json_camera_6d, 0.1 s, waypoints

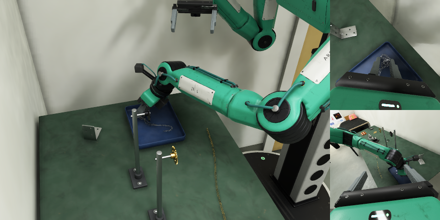R 85 -254 1057, -13 92 -38, -98 -7 16, 110. L -80 4 1154, -49 55 68, 52 -44 73, 28. Camera 1583, 1 -78 -63
{"right": {"position": [0.085, -0.254, 1.057], "rotation": [-0.120, -0.392, -0.912, -0.984, -0.073, 0.161], "gripper": 0.110}, "left": {"position": [-0.080, 0.004, 1.154], "rotation": [-0.696, -0.715, 0.072, 0.524, -0.436, 0.732], "gripper": 0.028}}

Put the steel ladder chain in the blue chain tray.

{"right": {"position": [0.086, -0.253, 1.056], "rotation": [-0.119, -0.392, -0.912, -0.984, -0.074, 0.160], "gripper": 0.110}, "left": {"position": [-0.077, -0.020, 1.133], "rotation": [-0.689, -0.721, 0.074, 0.530, -0.431, 0.730], "gripper": 0.031}}
